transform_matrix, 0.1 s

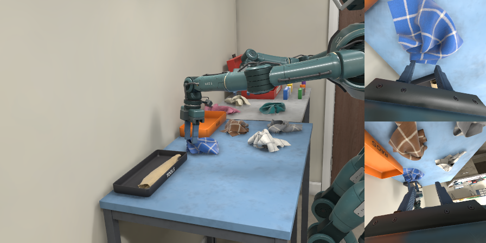R 506 -90 177, 0 77 -64, -100 0 0, 50. L 632 217 58, 8 10 -99, -77 64 0, 49. Base. Camera 124 1398 499, 40 -87 -28, -92 -40 -7
right matrix: 0.002 -1.000 -0.004 0.506 -0.641 -0.004 0.768 -0.090 -0.768 0.001 -0.641 0.177; gripper: 0.050
left matrix: -0.633 -0.769 0.085 0.632 -0.763 0.639 0.100 0.217 -0.131 -0.002 -0.991 0.058; gripper: 0.049
base: 0.000 0.000 0.000

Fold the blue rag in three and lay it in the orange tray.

left matrix: -0.629 -0.769 0.112 0.638 -0.758 0.639 0.132 0.208 -0.173 -0.002 -0.985 0.059; gripper: 0.050
